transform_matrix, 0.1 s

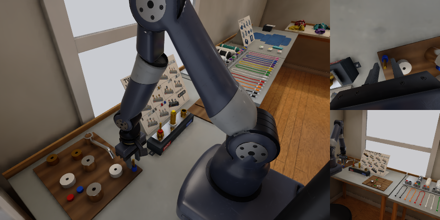R 396 97 66, 0 0 -100, 0 100 0, 35. Base. Camera 56 388 655, 45 -65 -61, -81 -59 3
matrix: -1.000 0.004 -0.002 0.396 0.004 1.000 -0.001 0.097 0.002 -0.001 -1.000 0.066; gripper: 0.035
base: 0.000 0.000 0.000

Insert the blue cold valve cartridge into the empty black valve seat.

matrix: -1.000 0.003 -0.001 0.395 0.003 1.000 0.000 0.098 0.001 0.000 -1.000 0.049
